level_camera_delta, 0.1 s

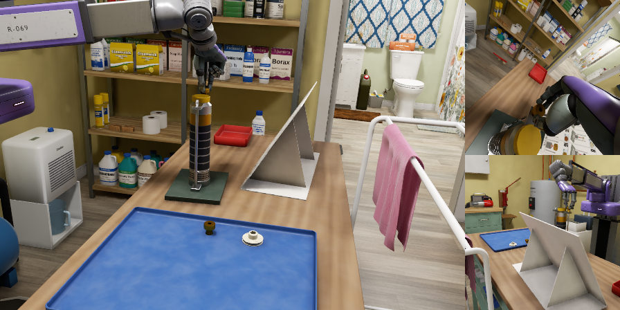R -68 218 1139, 0 100 0, 25 0 97, 19, tips 14 30 122, 23 65 122, 6 64 123, -8 29 64, -17 31 57. Base. Camera 503, 2 34 94, 100 -5 0

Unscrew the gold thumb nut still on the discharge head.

R500500501500503500485t500503499i500498500m499498500r500501499l500500500 B500500500
